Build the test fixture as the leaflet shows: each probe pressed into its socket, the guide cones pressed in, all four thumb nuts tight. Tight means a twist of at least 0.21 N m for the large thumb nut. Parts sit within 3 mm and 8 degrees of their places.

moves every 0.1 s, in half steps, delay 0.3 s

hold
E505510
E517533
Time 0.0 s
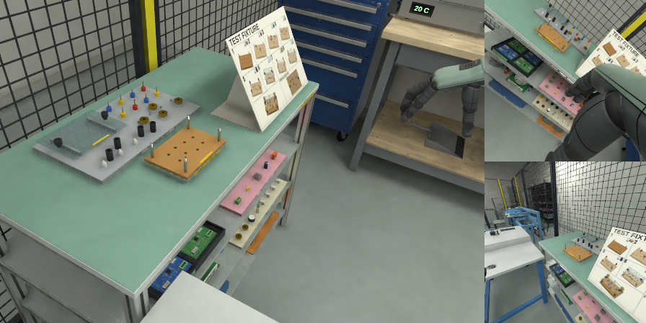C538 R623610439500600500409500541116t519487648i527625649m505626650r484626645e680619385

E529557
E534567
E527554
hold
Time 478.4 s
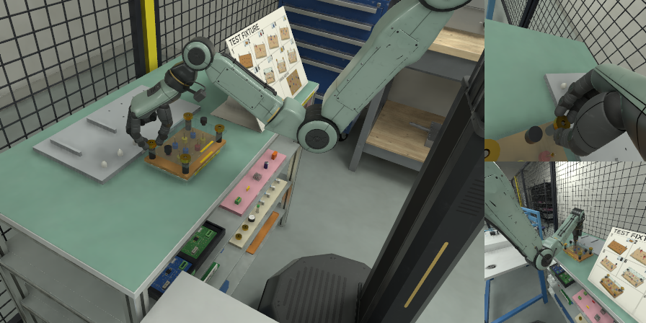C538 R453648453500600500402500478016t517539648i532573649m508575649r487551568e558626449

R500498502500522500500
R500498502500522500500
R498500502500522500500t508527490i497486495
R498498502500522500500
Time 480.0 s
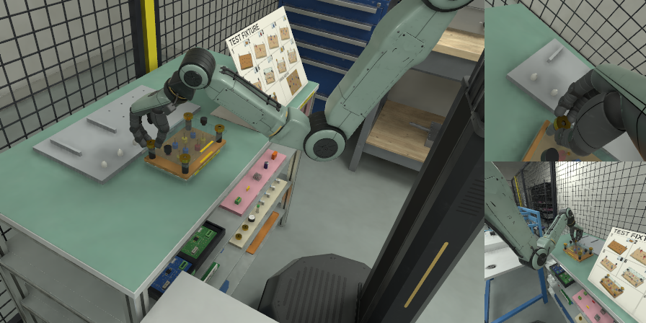C538 R453648452500600500410500543016t516539648i532573650m508575649r487551568e560627442

R502498502500524498500
R502500502500524498500
R502500502500524500500t515528489i497485494
R502498502500524500500
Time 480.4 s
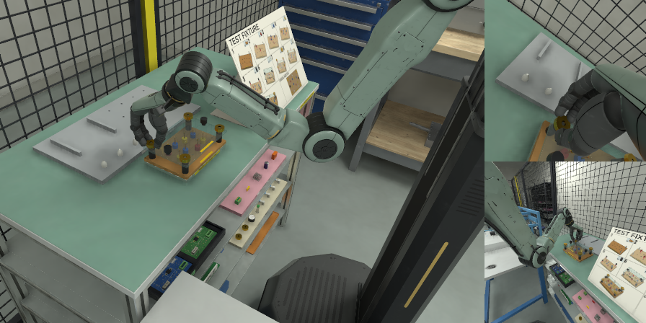C538 R453648452500600500418500557017t515539648i531574650m509576649r487551568e559627440

R502498502500524498500
R500498498500524498500
R497498496500518500500t515528489i496483494
Ri496482493m499491496
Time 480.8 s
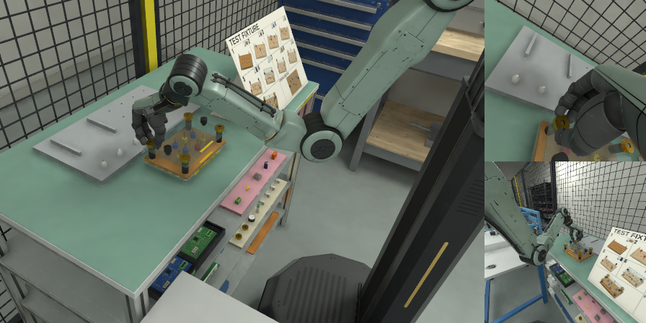C538 R453648453500600500429500570017t516539648i532574650m509575649r487551568e557626439

hold
R497498496500502500500
hold
Rt516528489i495481493m500493497
R500500500500500500500
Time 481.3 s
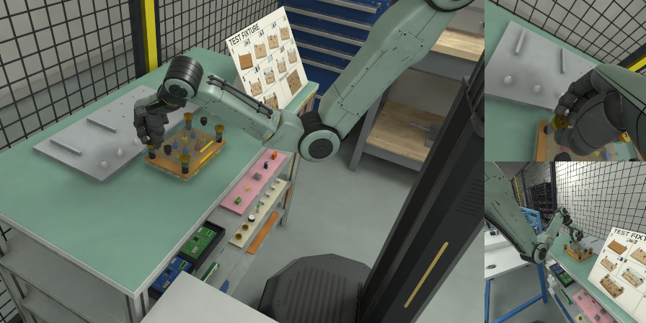C538 R453648453500600500436500577015t517539648i532575650m508571648r487551568e555625438

hold
R500500498
hold
R500500500500500500500t517528489
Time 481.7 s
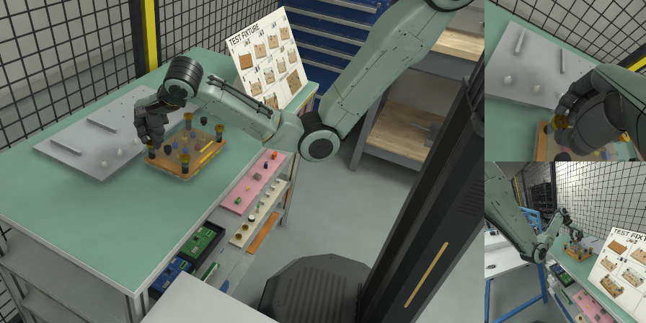C538 R454648453500600500436500577015t517539648i531576650m507571648r487551568e555625438

hold
hold
hold
Rt512520493i498486495m500496498
Rt504506499i499496499m500499500
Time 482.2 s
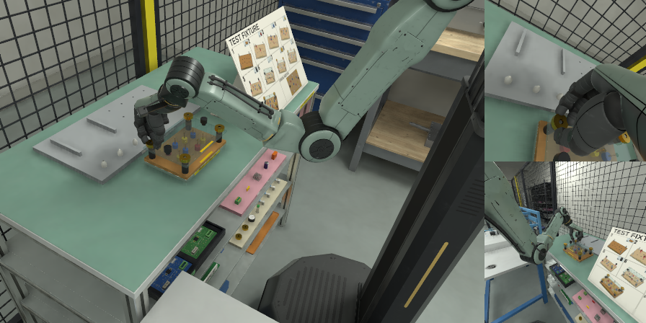C538 R454648453500600501435499576015t518539648i531576650m508570647r487551568e556625438

Rt500499500i500501500m500501500
hold
Rt501499500i499501500m500501500
Rm500501500
Rt501497500i500503500m500504500
Rt502492500i500507500m500510501r500499504
Rt503490500i500509499m501514501r500499506
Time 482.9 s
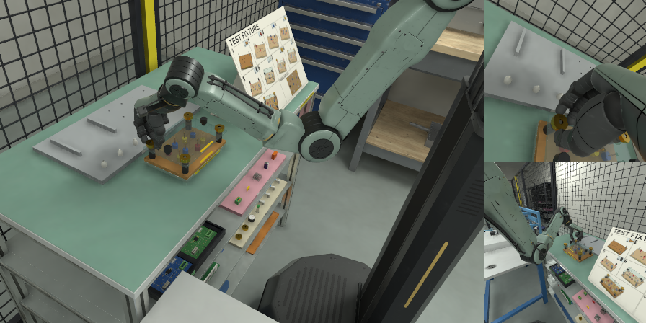C538 R454648453500600500435499576019t516537648i531578650m507572648r487551568e555625438

Rt502494501i500504500m501509502r500499506
Ri500499500m500503501r500499506
Rm500499501r500499506
Rr500499505
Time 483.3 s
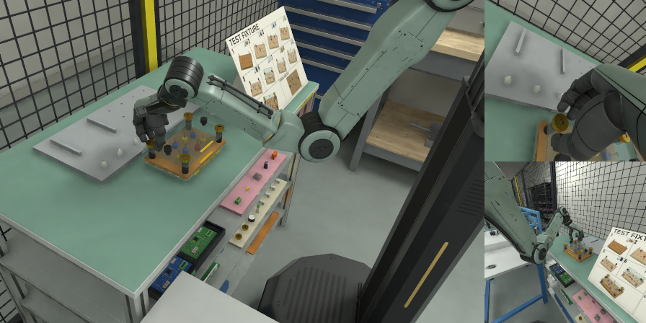C538 R453648453500600500435500576038t519529648i531586650m508584649r487550572e555625438

hold
hold
R498500498500494500500
R495500497500488498500t500501499
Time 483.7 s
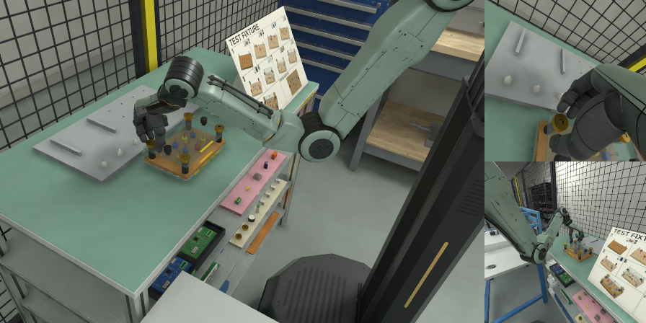C538 R454648453500600500436500576038t519528649i531584650m508584650r487549579e555625438

R497498496500480498500
R500498498500472500500
R500500500500468502500t500499500
R500500502500468500500
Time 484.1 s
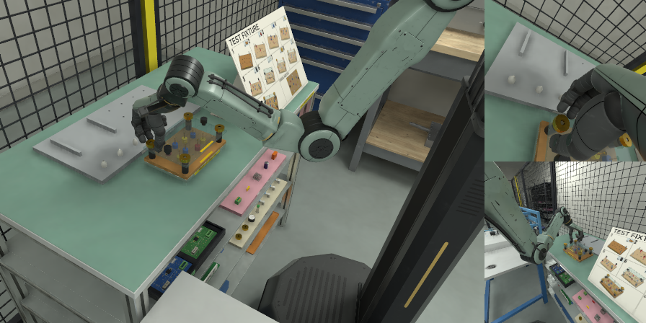C538 R453648453501600500431500572037t519528649i531584650m508584650r487549580e555625438

R500498500500466500500
R500500500498466500500
R500502500498466500500
R500500500500466500500
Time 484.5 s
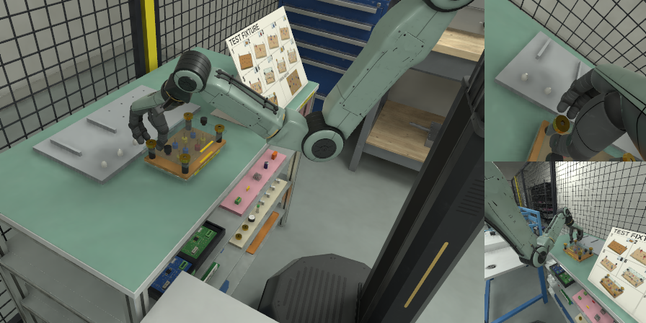C538 R453647453501600501415500553037t520528648i531584650m508584650r487549580e558626440

R500498500500466500500t499499501
R500498502498468500500
R500500500498468500500
R500500500500466500500
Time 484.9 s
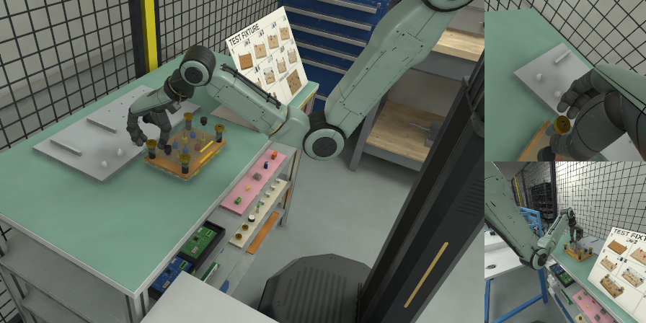C538 R453648453501600501404500528037t520528648i531584650m508584650r487549580e560627443

R500500500500466500500
R500500502498466500500
R500500500498466500500
R500500500500468500500
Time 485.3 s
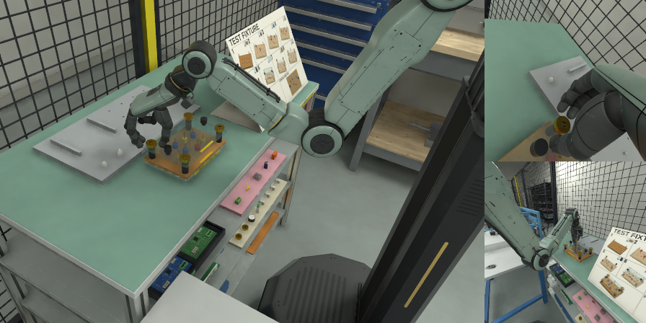C538 R453647453501600501400501502038t519528649i531584650m508584650r487549580e560627445

R498500500500472500500
R498498500498474500500
R500500500500480498500
R500500502500488500500
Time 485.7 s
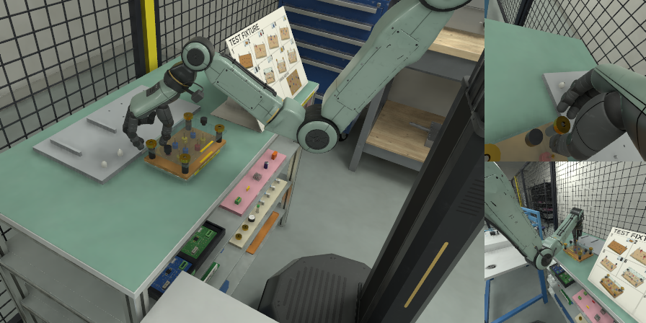C538 R453648453500600501403500477038t519528649i531584650m508584650r487549580e558626448

R500500500
hold
hold
Rt500506500i500496500m500496500
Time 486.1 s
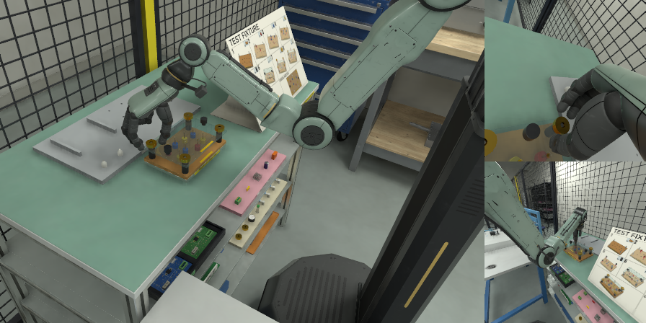C538 R452647453500600501407500464038t519528649i531584650m508584650r487549580e556625450

Rt500507500i500495500m500495500
Rt500507500i500495500m500495500
Rt500506500i500495500m500495500
Rt500501499i500495500m500495500
Ri500494500m500495500
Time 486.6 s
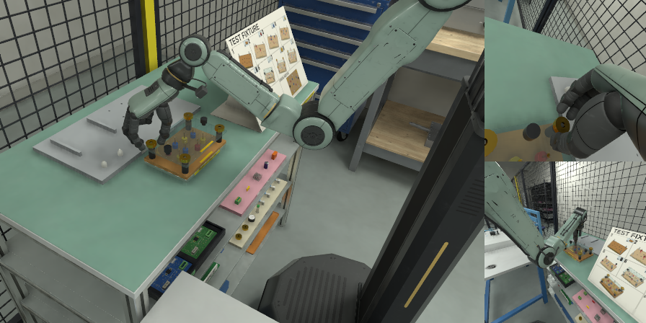C538 R452647453500600501406500465030t519532649i531581650m508581650r487549580e556625450

Ri500494500m500495500
Ri500499500m500499500
Rt502513497i499496498m500496497r500500498
Rt503524493i498491496m499491495r500500496
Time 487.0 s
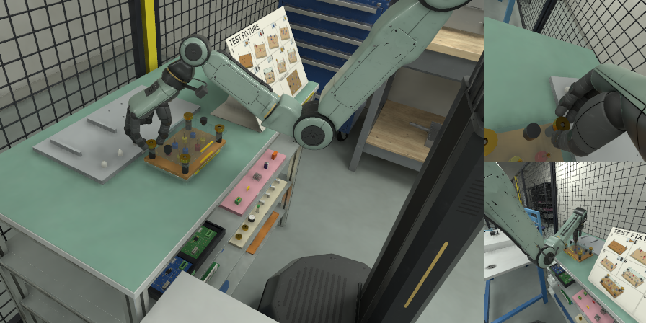C538 R452647453500600500406500465022t519534649i531574650m508575650r487549580e556625450

Rt504531489i498486495m499486494
Rr500500496
Rr500500497
Rr500500497
Rr500501497
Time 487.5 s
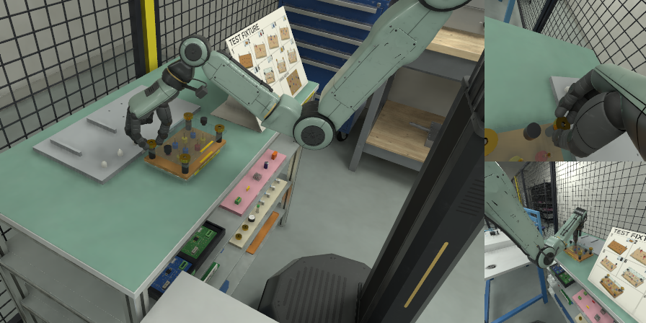C538 R453648453500600500406500465017t519537648i531572649m508574649r487549576e556625450

Rr500501497
hold
R498498498500504500500r500501497
R498498498500514498500
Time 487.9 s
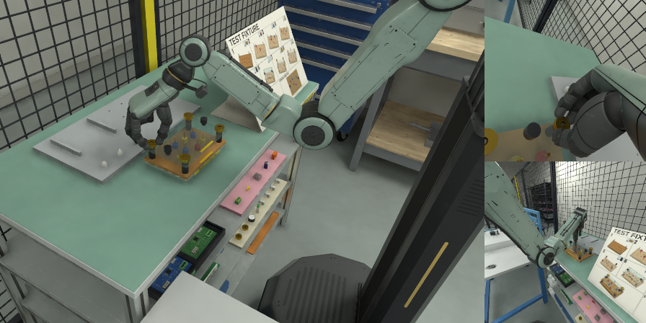C538 R453648453500600500407500465017t519537648i531572649m508573649r487549572e556625450

R498498500500520500500
R500498500500522500500r500501498
R500498500500522500500
R498498500500522500500
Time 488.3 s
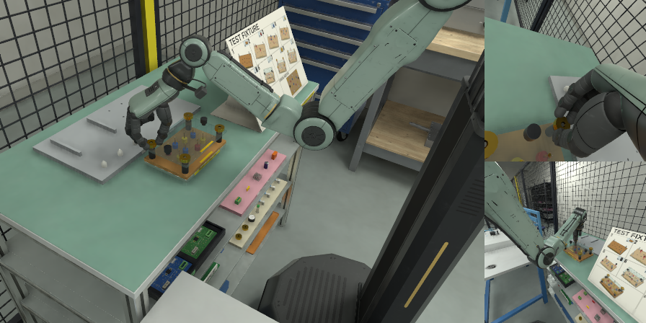C538 R453648453501600500405501469017t518537648i531571649m508573649r487551569e556625450

R498498500500522500500
R498498500502522500500t509529490m499485493
R498498500502524500500
R498498500500524500500t512529490
